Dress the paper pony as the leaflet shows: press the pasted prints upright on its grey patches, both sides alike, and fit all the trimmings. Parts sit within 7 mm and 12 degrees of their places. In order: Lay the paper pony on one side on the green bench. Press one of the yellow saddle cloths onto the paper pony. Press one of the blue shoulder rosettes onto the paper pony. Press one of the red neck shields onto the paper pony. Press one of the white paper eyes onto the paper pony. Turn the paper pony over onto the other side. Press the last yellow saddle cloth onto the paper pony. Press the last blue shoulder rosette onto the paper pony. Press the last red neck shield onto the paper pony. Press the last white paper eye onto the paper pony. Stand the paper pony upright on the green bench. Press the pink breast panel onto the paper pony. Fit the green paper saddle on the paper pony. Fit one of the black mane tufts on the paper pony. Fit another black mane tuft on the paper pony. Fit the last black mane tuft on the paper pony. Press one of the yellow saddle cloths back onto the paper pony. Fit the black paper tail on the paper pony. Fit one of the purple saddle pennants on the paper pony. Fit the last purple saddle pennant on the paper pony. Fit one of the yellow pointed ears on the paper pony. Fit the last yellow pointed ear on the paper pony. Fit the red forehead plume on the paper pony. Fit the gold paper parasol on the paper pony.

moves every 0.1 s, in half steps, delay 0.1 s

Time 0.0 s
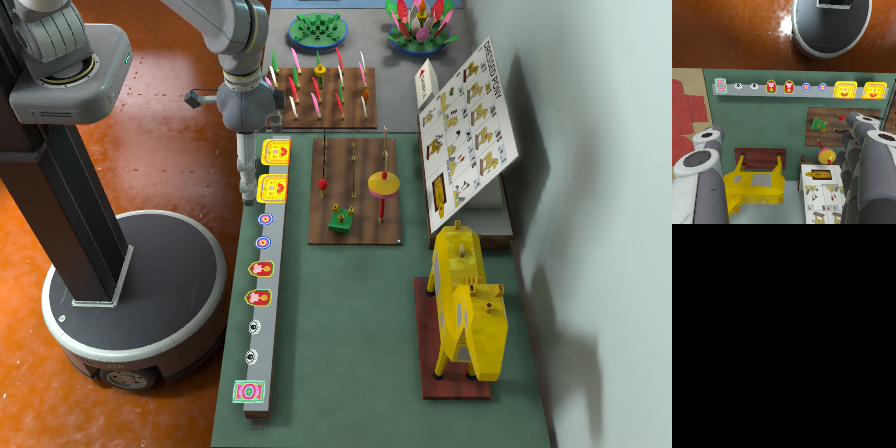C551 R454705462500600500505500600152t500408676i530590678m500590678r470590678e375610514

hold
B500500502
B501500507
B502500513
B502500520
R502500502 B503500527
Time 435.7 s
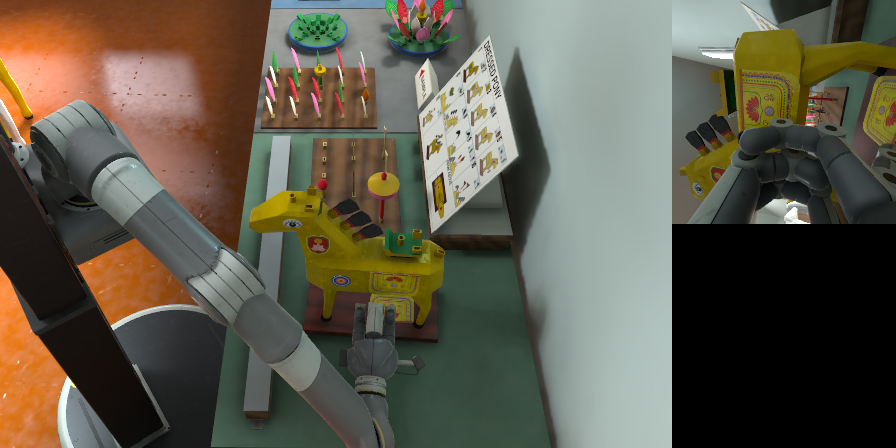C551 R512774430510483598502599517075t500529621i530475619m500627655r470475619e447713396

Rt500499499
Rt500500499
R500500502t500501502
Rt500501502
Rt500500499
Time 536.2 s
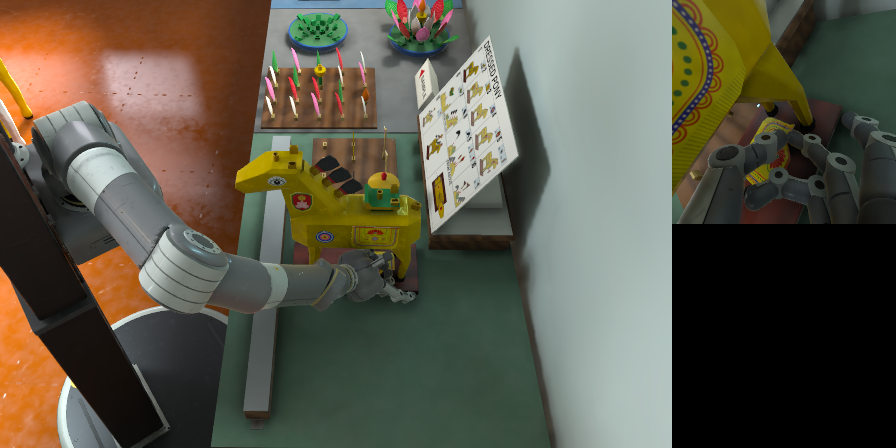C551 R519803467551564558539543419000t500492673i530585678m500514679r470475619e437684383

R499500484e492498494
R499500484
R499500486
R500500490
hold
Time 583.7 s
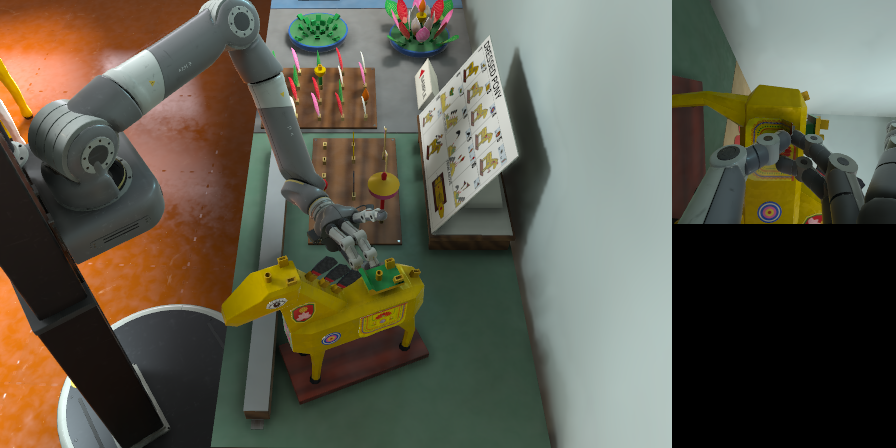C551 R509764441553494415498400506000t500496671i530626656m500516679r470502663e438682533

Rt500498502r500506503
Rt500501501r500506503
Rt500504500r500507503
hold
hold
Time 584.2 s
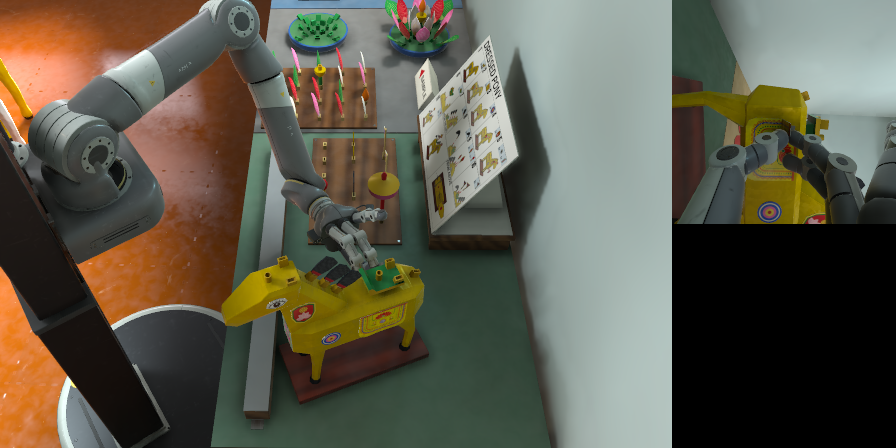C551 R509764441553494416498400506000t500494673i530626656m500514678r470510668e438682533

Rt500495500m500499500r500507503
Rt500496499m500499500r500507503
Rt500496499r500507503
Rt500495499r500507502
Rt500492501m500498500r500507502
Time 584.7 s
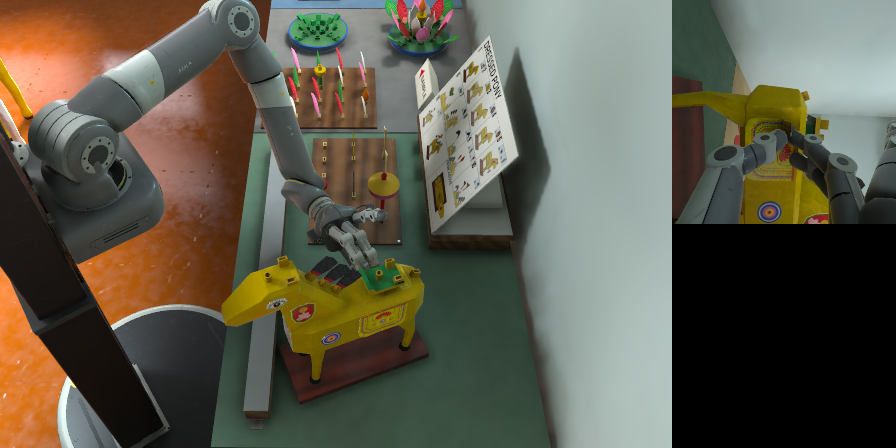C551 R509764441553494415498400506000t500492672i530626656m500515678r470519672e438682533

Rt500491502r500507502
Rt500490503r500507502
Rt500490503m500499499r500507502
Rt500492502m500500499r500507502
Rm500501499
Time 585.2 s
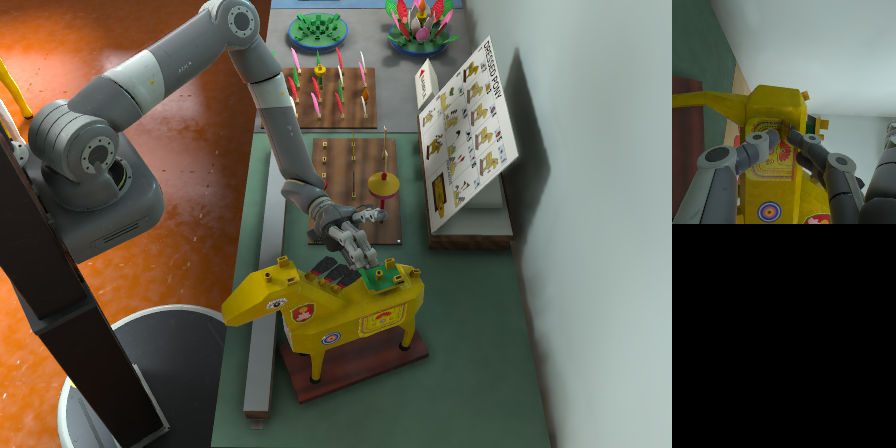C551 R509764441553494415498400506010t500480675i530626656m500513678r470530675e438682533

Rt500496500m500502500r500504501
Rt500495501m500503501r500503501
Rt500493501m500503499
Rt500493501m500503499r500502501
Rm500503499r500502501
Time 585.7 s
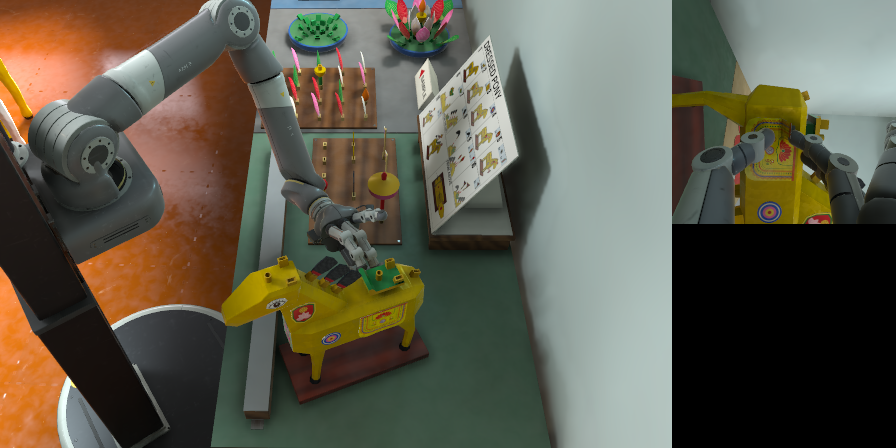C551 R509764441553494415498400506017t500475675i530626656m500516678r470536676e438682533

Rt500495501m500503499r500502501
Rt500497502m500503499r500502501
Rt500500502m500503499
R500498500498500500500t500502502m500503499
Rt500503502m500503499
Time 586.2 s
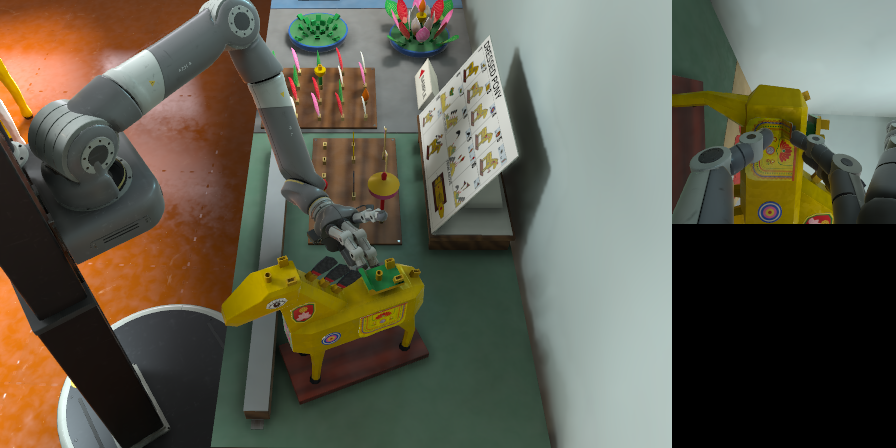C551 R509764441553495415498400505021t500474676i530626656m500518677r470538678e438681533

Rt500503501m500504499
Rt500503499m500504500
Rt500502498m500505500
Rt500499498m500506501
Rm500506501
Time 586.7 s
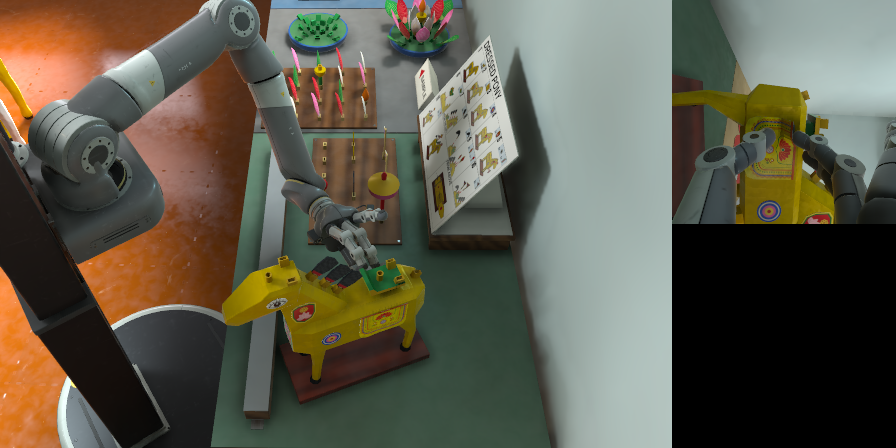C551 R509763441553494415498400506022t500477676i530626656m500522676r470538678e438681533

R500502500m500506501
Rt500499500m500506501
Rt500499501m500506501
R500502500t500499501m500506501
Rt500499501m500506500
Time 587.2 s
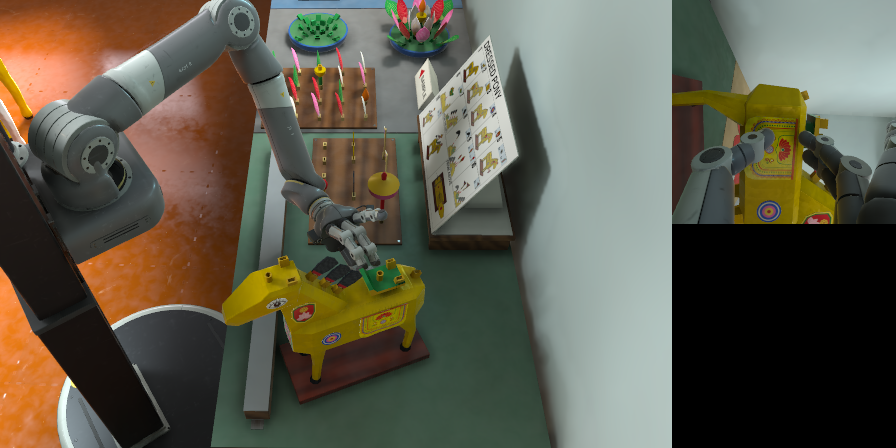C551 R509764441553494415498400506032t500475675i530626656m500531678r470538678e438682533

Rt500499500m500506500
Rm500506500
Rm500506500
R496496508m500506500
R489492526m500506500
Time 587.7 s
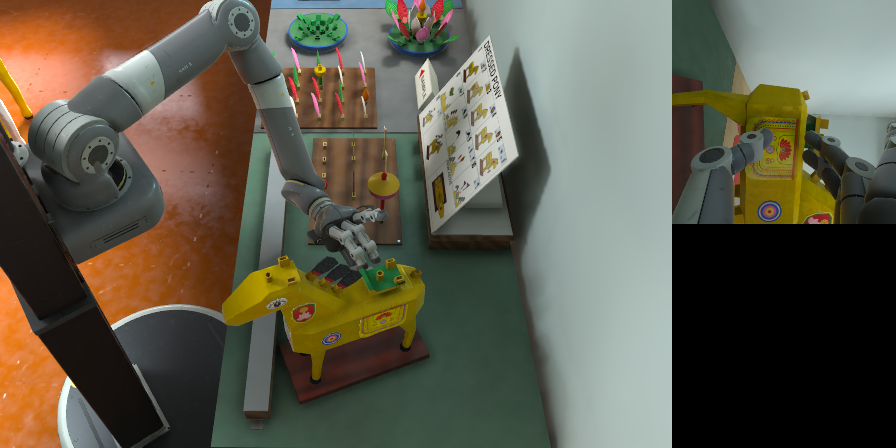C551 R509764441553494415498400506042t500474676i530626656m500539678r470538678e438682533

R486488535m500506500
R488488534m500504500
R493492522
hold
hold
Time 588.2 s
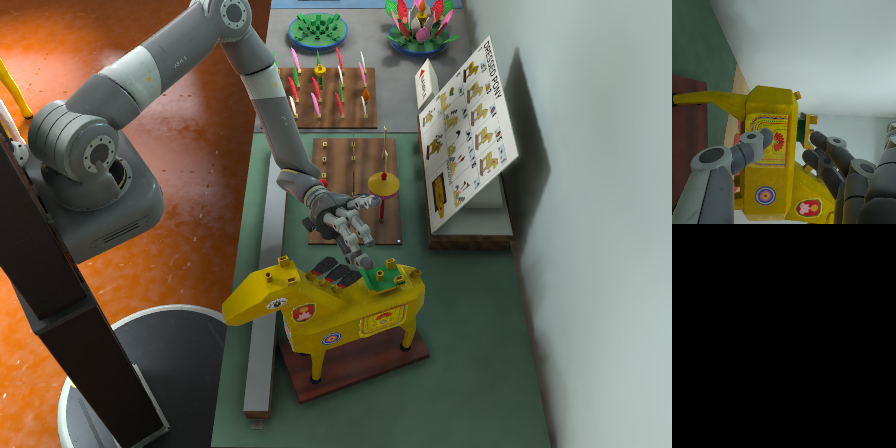C551 R506761448553494416498400506049t500474676i530626656m500546678r470538678e434679536

hold
hold
hold
R500498500
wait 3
Rt500490501i500493506m500508500r500508501
Rt500489502
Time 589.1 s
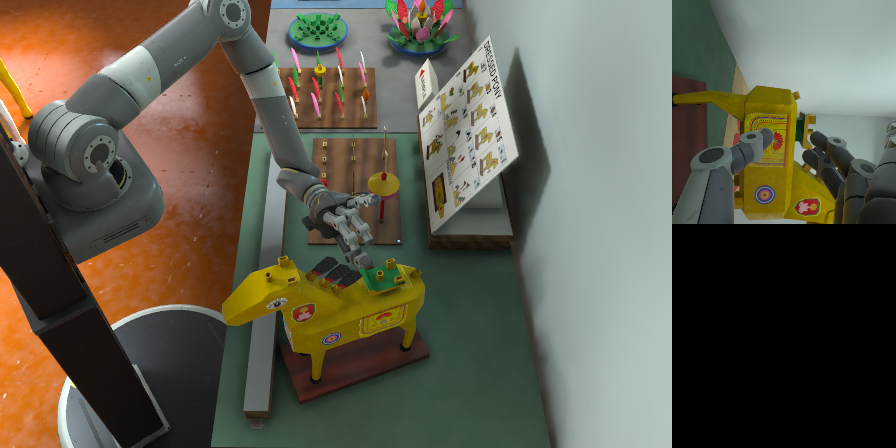C551 R506761448553494415498400506049t500474676i530626656m500546678r470538678e434678536

Rt500489502i500493506m500508500r500508501
Rt500489501i500493505m500508500r500508500
Rt500489501i500493505m500508500r500508500
Rt500489501i500493505m500507500r500508500
Rt500489500i500493505r500508500
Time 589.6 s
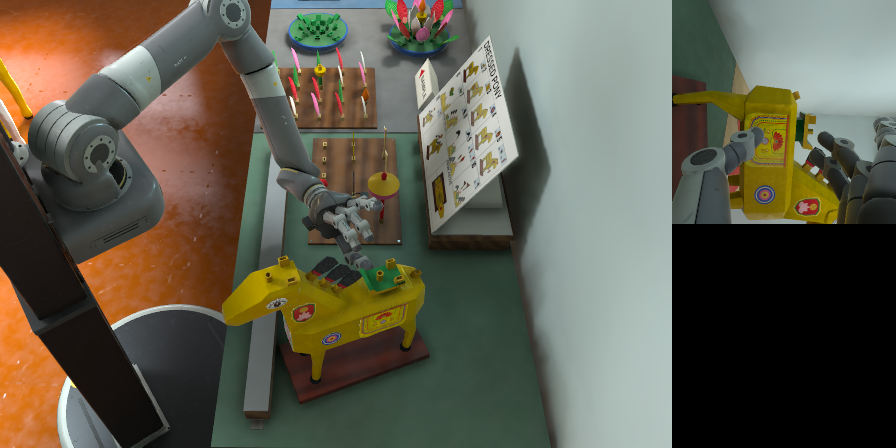C551 R506761448553494415498400506076t500459678i530615664m500558678r470550679e434678536

Rt500488500i500493505r500507500
Rt500488500i500493505r500506499
Rt500488499i500493504r500505499
Rt500488499i500493504
Rt500490499i500493504
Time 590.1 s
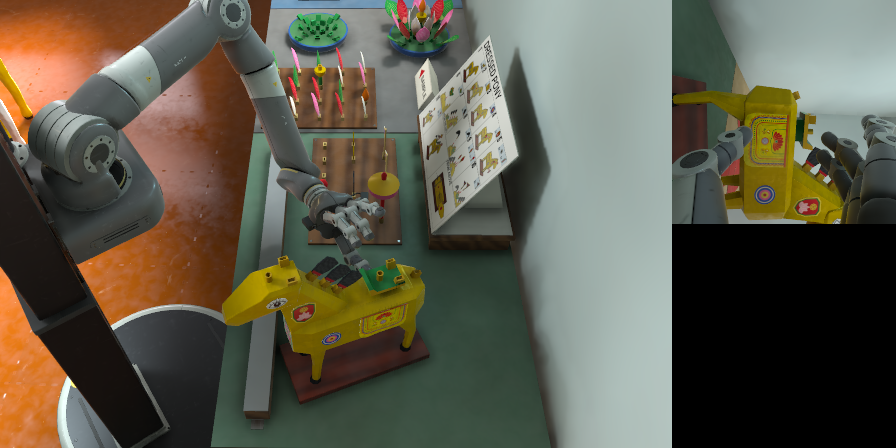C551 R506761448553494415498400506096t500443678i530605671m500562678r470560679e434678536

R500496498502500500500t500492499i500492504
R502484492510502504500t500494500
R503470486518504509500t500495500
R501456480525506513500t500496500i500497501
R501446476529506515500t500496500i500497501
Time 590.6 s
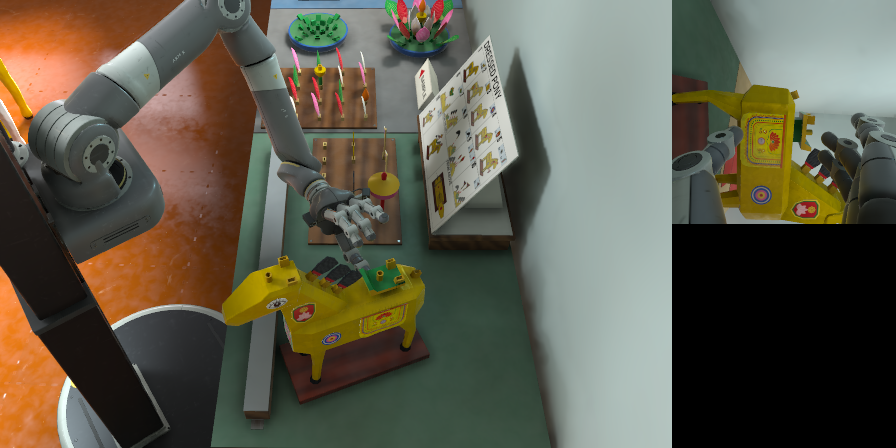C551 R507758447552501415501400499107t500431677i530596676m500562678r470562678e434670534

R503442474531506517500t500496500i500497501
R505444474531506517500t500496500i500497501
R505444474531508517500t500496500i500497501e484374403
R505444474531508517500t500496500i500497501
R505448472533508518500t500496500i500497501
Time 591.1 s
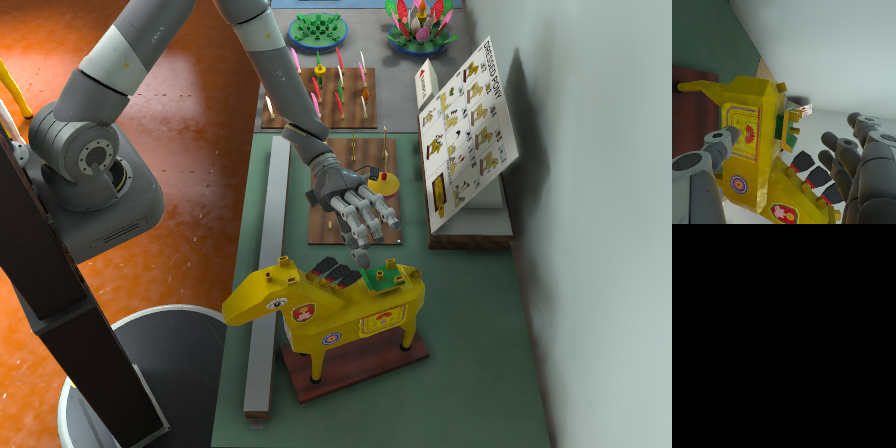C551 R507744440544534417516406471113t500426677i530591677m500562678r470562678e433634514

R503454472531508515500t500496500
R505466472531508515500t500496500i500498500
R507480474531506517500t500496500i500498500
R507498474531506517500t500496499i500498500
R507512476531506515500t500495499i500497500
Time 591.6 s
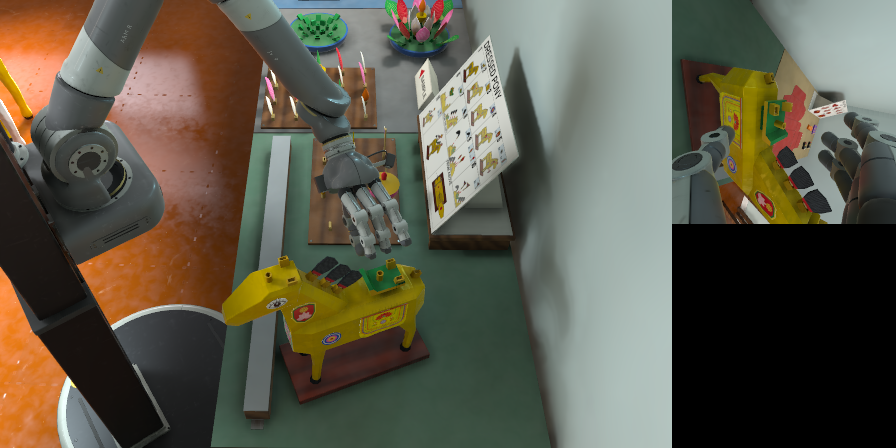C551 R508734433531563429528422443119t500420677i530587678m500562678r470562678e426613488

R509520476531506515500i500497501
R507526476531508515500t500496499i500496501
R507528474531506515500t500496499i500496501
R507528476529506515500i500497500
R505528476529506515500t500498500i500498500
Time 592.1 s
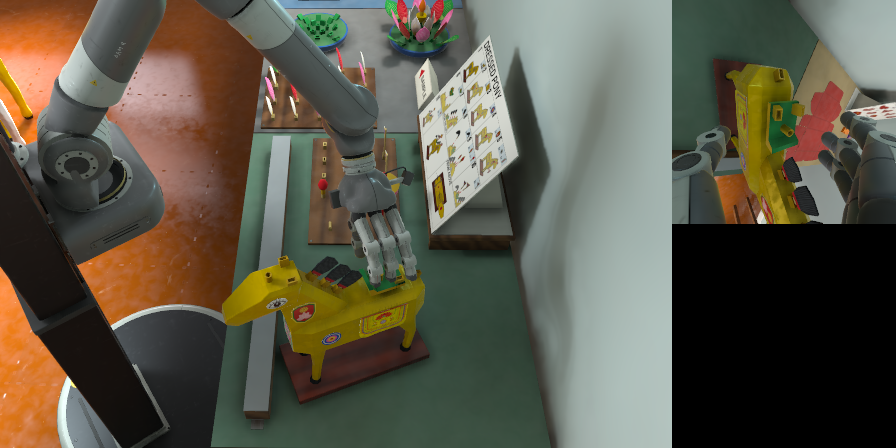C551 R510740427516584449534446423124t500415676i530582679m500562678r470562678e430611471

R505530476529506515500i500498500
R505526478529506513500i500497500
R505524480525504513500i500497500
R503518486520502509500i500497500
R502514490514502507500i500497500
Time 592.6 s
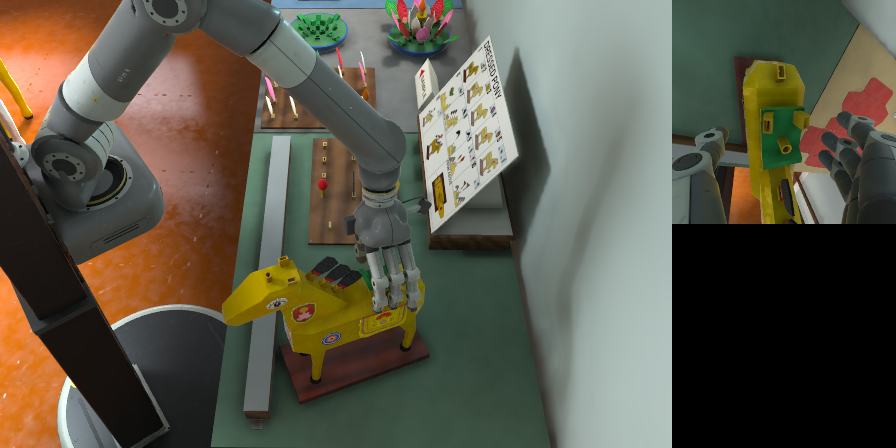C551 R512747421501596471535473410127t500412676i530578679m500562678r470562678e438616454

Ri500497500
Ri500497500
Ri500497500
Ri500497500
R498504500i500497500
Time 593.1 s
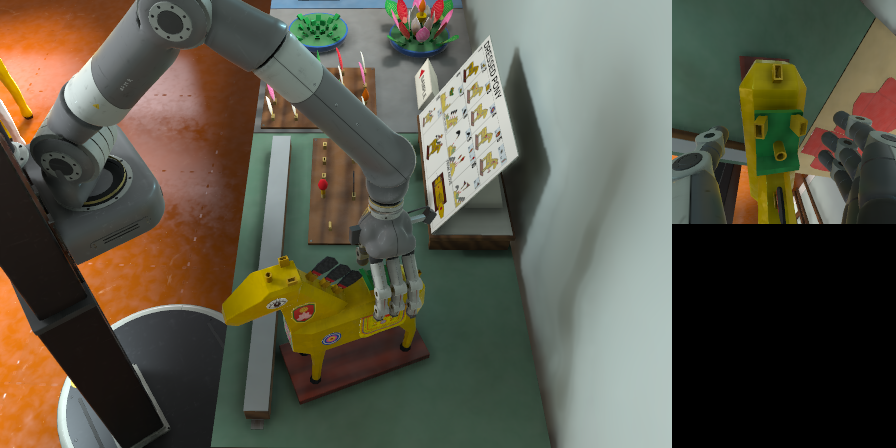C551 R512749420498597477535479409127t500412676i530573679m500562678r470562678e439618450

R498516500i500497500
R498530500i500497500
R498536498i500497500
R498534498i500497500
R498532500i500497500
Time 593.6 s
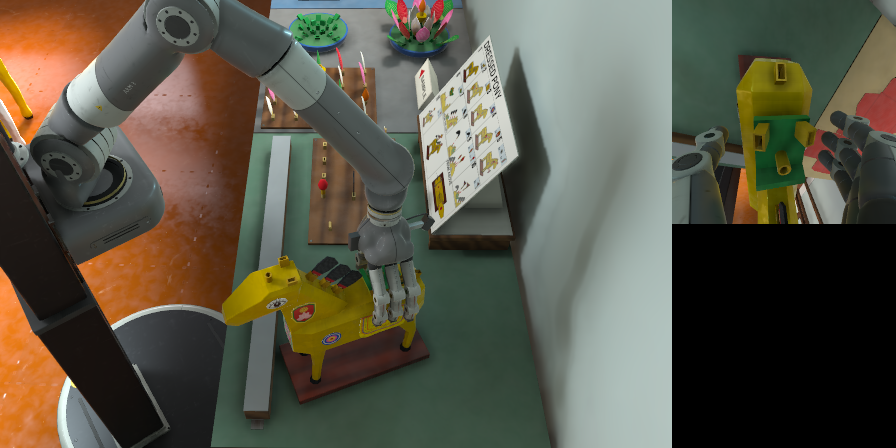C551 R512755420498597477535479409127t500412676i530569679m500562678r470562678e442620450

R498526502i500497499
R498516502
Ri500497499
Ri500497499
Ri500498500
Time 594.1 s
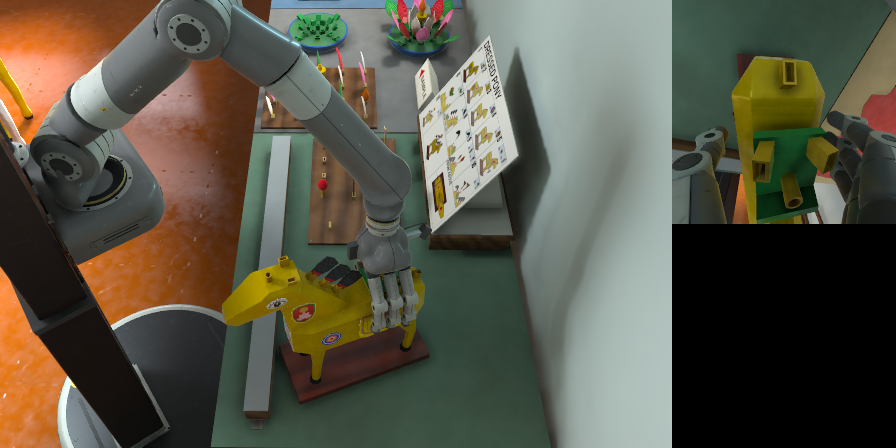C551 R511760420498597477535479409127t500412676i530564678m500562678r470562678e445623450

Rt500503500i500490500m500490500r500490500
Ri500490500
Rt500503500i500490500m500490500r500490500
Rt500504500i500490500m500490500r500490500
Rt500505501i500491500m500491500r500491500
Rt500506501i500491500m500491500r500491500
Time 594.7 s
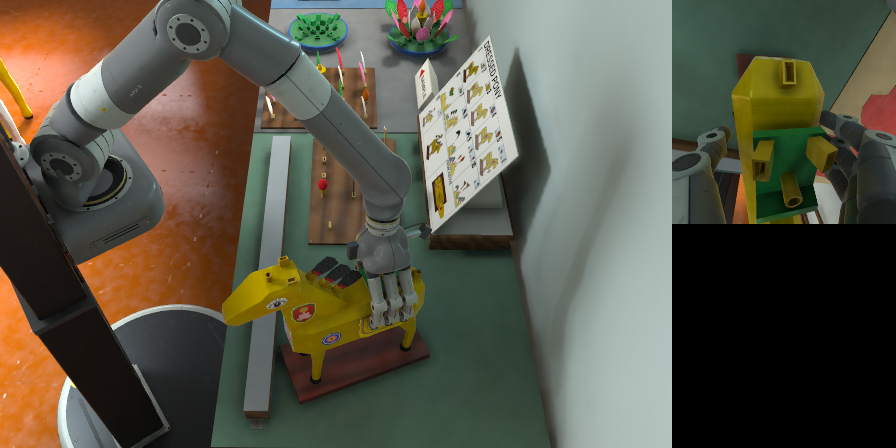C551 R511760420498597477535479409111t500416676i530551678m500551678r470551678e445623450

Rt500507501i500493500m500493500r500493500
R500500500t500507500i500495500m500494500r500493500
Rt500507500i500496500m500492499r500491499
Rt500507500i500494500m500490499r500490499
Rt500507500
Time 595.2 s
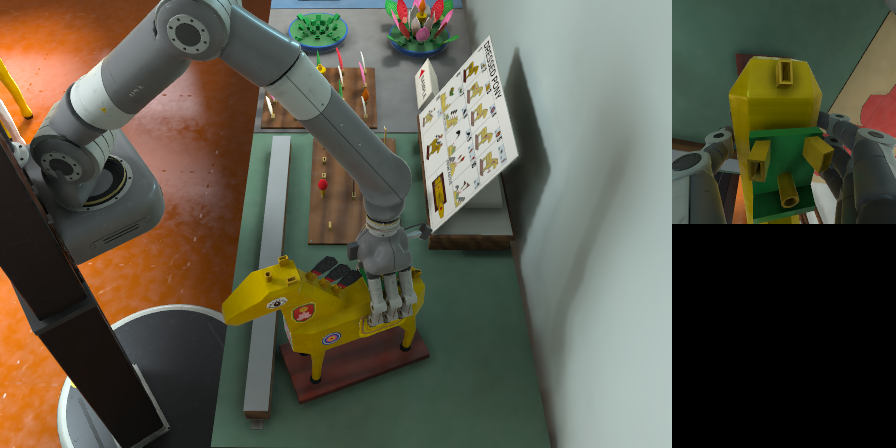C551 R511760420498597477535479409093t500425677i530542678m500542678r470542678e445623450

Rt500507499i500499500m500493499r500493499
Rt500508499i500501500m500496499r500495499
Rt500515501i500500499m500495499r500494499
Rt500518501i500499499r500493499
Rt500518501i500496499m500493499r500491499
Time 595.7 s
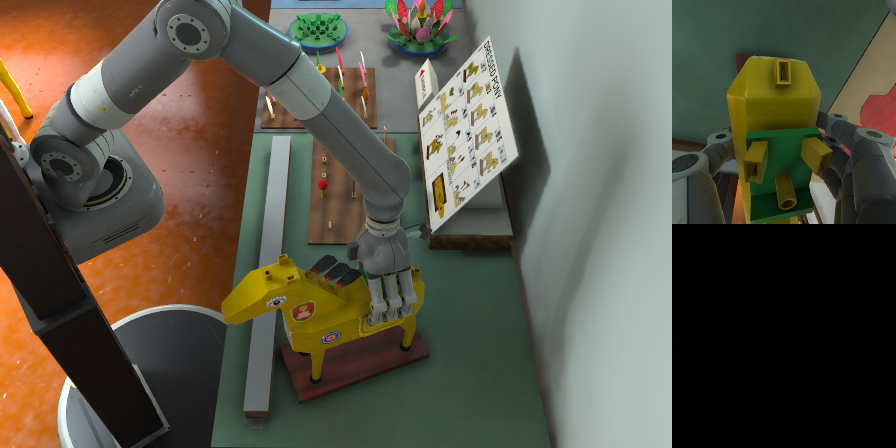C551 R511760420498597476535479409086t500430676i530541678m500540678r470540678e445623450

Rt500519501i500494499m500491499r500491499
Ri500492499m500491499
Rt500519500
Ri500492500
hold
hold
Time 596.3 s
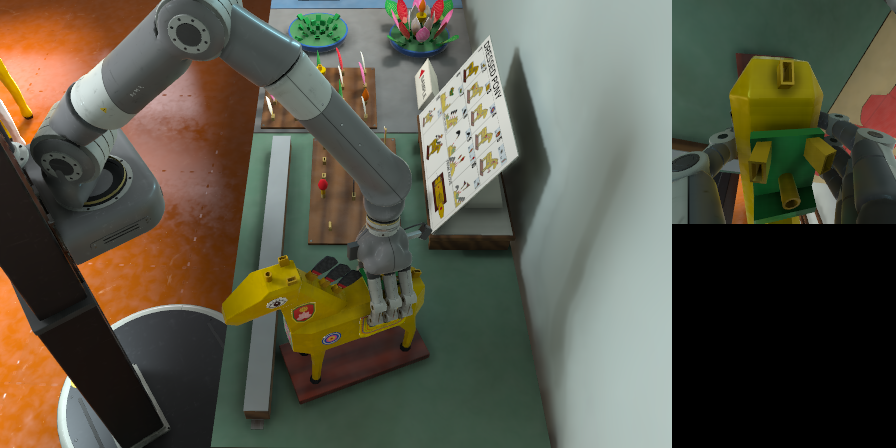C551 R511760420498597477535479409086t500433676i530542678m500542678r470542678e445623450

hold
R503498512502506500500
R509498524502512500500
R513500531502514500500
R515500533502514500500
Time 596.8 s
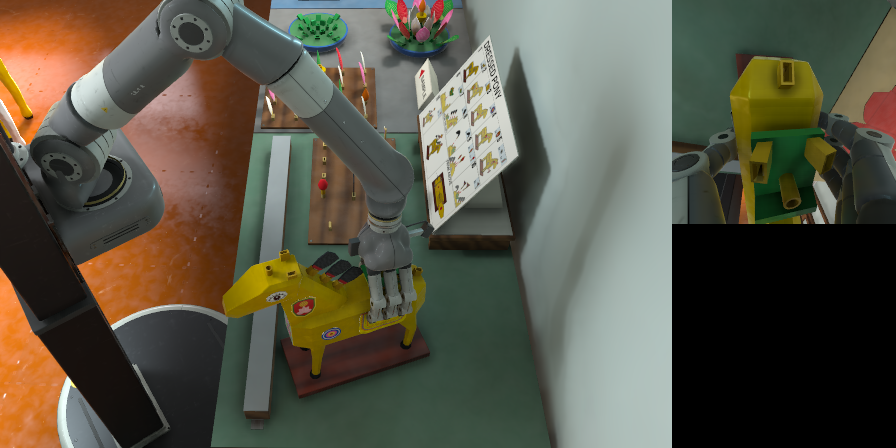C551 R512760423497597477530479407086t500433676i530542679m500542678r470543679e445623451

R513498531502514500500
R511498531502514500500
R509500530502514500500e506506508
R507500532502514500500e506506508
R507500532502514500500e504506510
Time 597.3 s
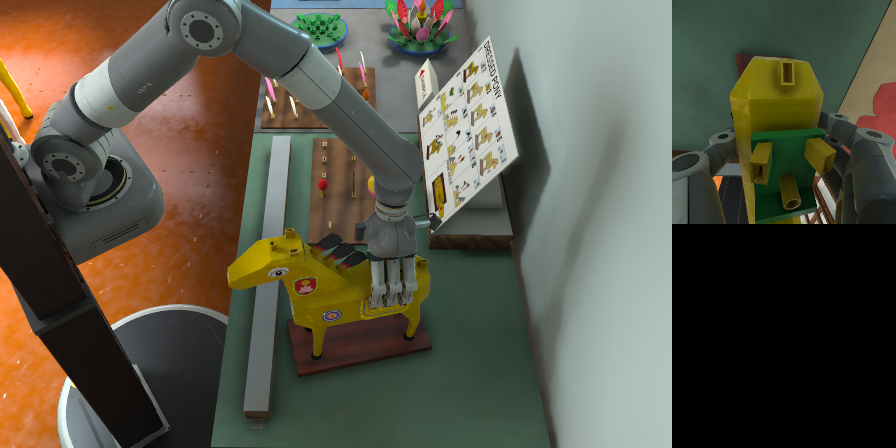C551 R514760430494597477520479404086t500433676i530542679m500542678r470543679e447625455

R506500534502516500500e503504512
R504500534502516500500
R505500532502514500500
R503502532502514500500
R503502532502516498500
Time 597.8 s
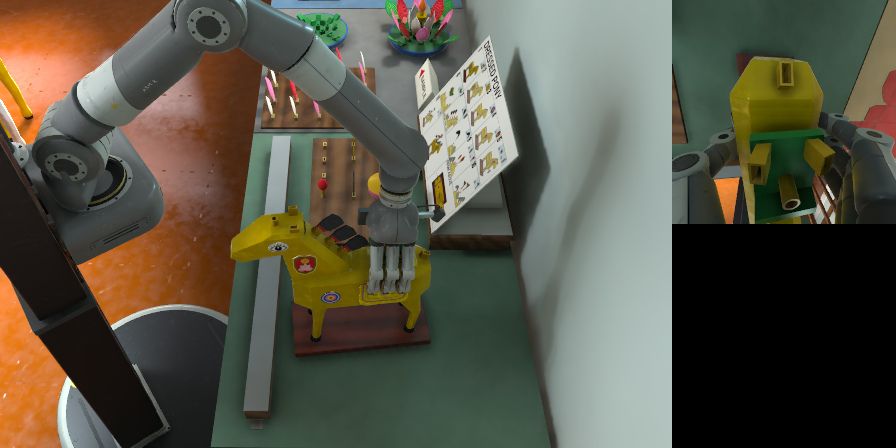C551 R515760437491597477508478403085t500434676i530542679m500542678r470543679e448626459

R503502532504514498500
R503502528504512500500
R501502518
hold
hold
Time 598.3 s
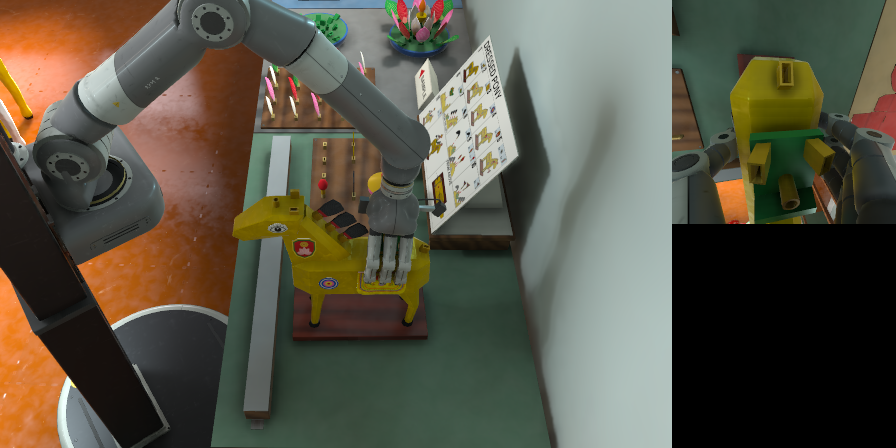C551 R515760442490597478499478402085t500434676i530542679m500543678r470543679e449627462

hold
Rt500515501i500501500m500492500r500495500
Rt500504504i500517503m500506503r500512503
Rt500486504i500554495m500526504r500549497
Rt500475501i500568485m500540500r500567485
Rt500476498i500560477m500534497r500560479
Ri500527486m500523495r500531484
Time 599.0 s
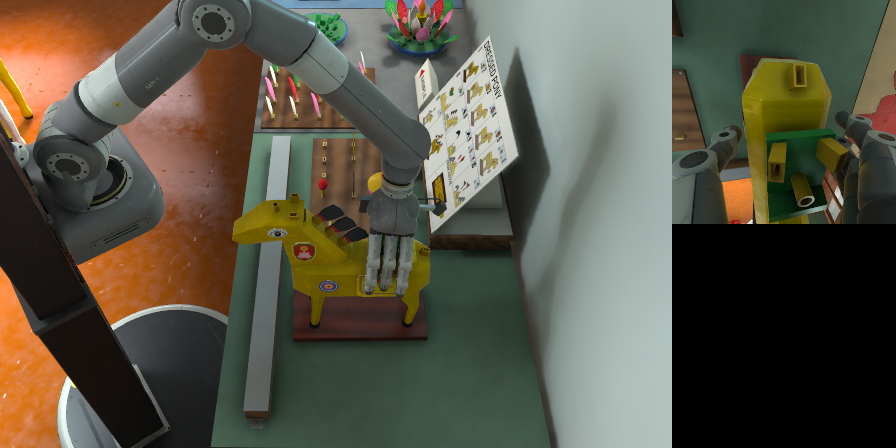C551 R515760443490597479499479402120t500424680i530590677m500568683r470587678e449627462

Rt500491497i500515488r500515489
Rt500493498r500508493
Rt500496499i500506495r500506495
R500484500t500507500m500492500
R500458500t500512500m500488500
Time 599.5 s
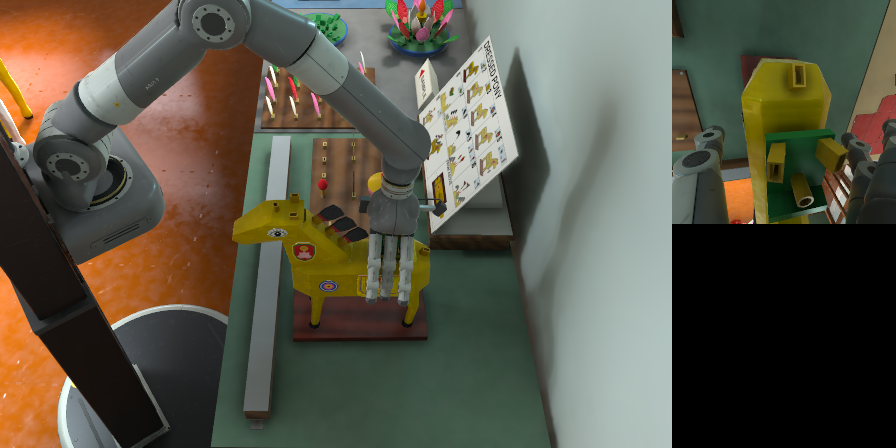C551 R515760443490597480499480402152t500407676i530624657m500590678r470623658e449627462

R500432500t500510499m500489500
R498420500t500509499m500489500
R500414500t500507499m500489499
R500412502t500508500m500489500
R503422522500492500500t500507500m500489500
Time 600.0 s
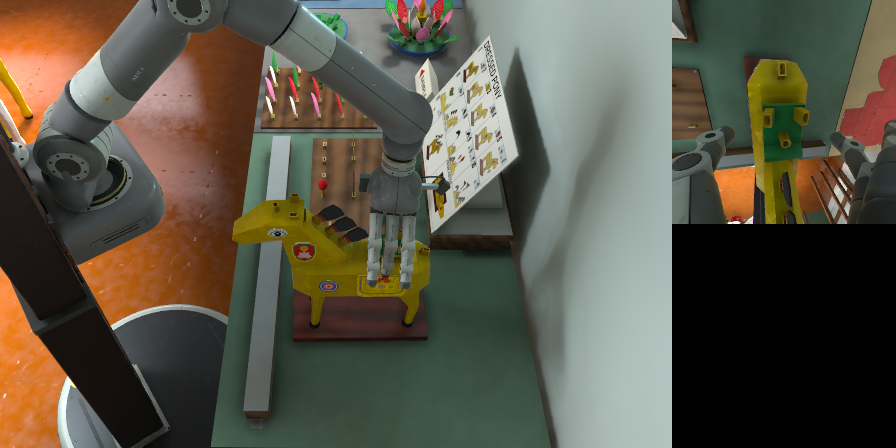C551 R515743443490597480499480402127t500422676i530625657m500572678r470625657e441619462

R505442556502480498500t500507500m500488500e470476507
R508460586502470500500t500507500m500488500
R510474597500466500500t500508500m500488500
R511488603498464502500t500509499m500488500
R513494601496464504500t500509500m500488500
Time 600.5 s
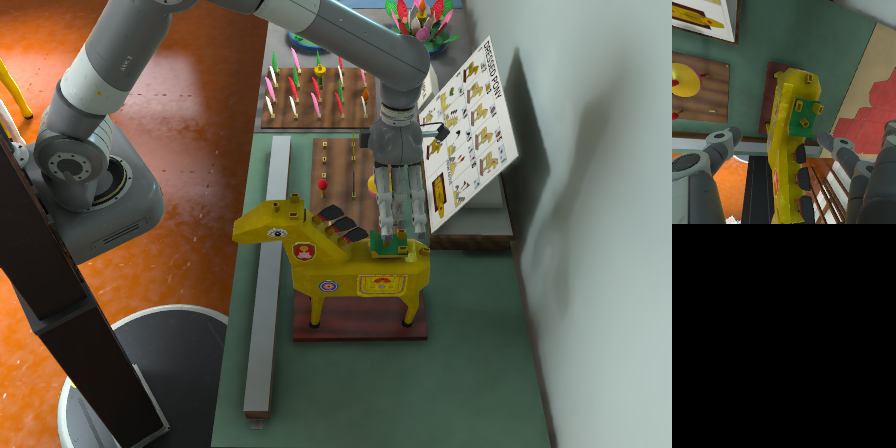C551 R517728459496598480518481404099t500432676i530625657m500555678r470625657e433613466

R511502601494464504500t500509500m500488500
R510510599492464504500t500510500m500488500
R508518594492466504500t500510500m500488500
R506526592492466504500t500510500m500488500
R502534588494464504500t500511500m500488500
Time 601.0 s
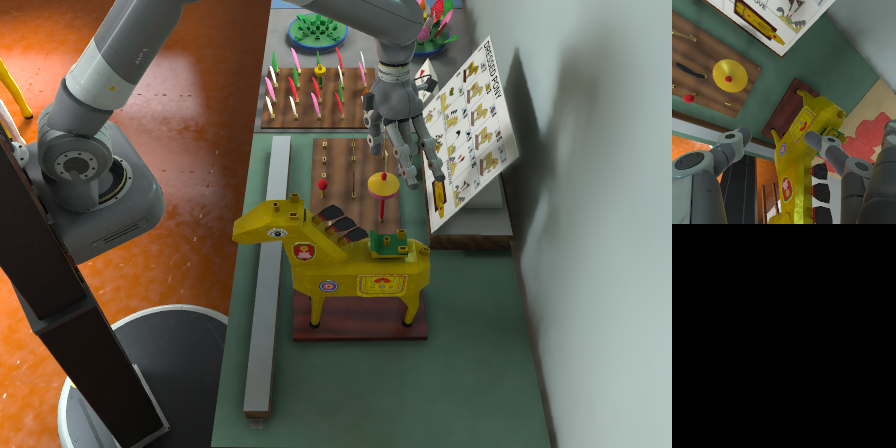C551 R520729486500596473550476417068t500445676i530625657m500537678r470625657e436617478

R498540584496464504500t500512500m500489500
R494548578496464502500t500512500m500495500
R493556574498464502500t500512500m500496500e515524527
R489562570502464502500t500513500
R485568561504464500500t500513500
